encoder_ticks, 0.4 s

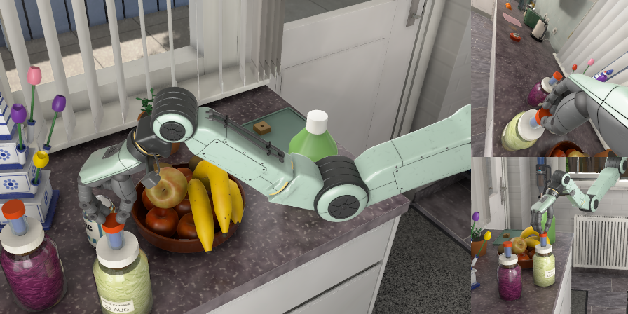R joints -69 59 70 -10 -92 13, 381 727 284, 1 2 -100, 62 79 2, 15, tips 19 38 149, 31 73 149, 8 73 149, -13 48 80. Torso joints 843. Base. Camera -345 861 993, 68 -37 -63, -46 -89 2
1265,2720,2840,1932,1007,2201,15,19,38,149,31,73,149,8,73,149,-13,48,80,843,0,0,2048

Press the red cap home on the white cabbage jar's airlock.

1265,2723,2829,1933,1003,2201,16,20,39,149,31,74,150,8,75,150,-13,48,80,843,0,0,2048
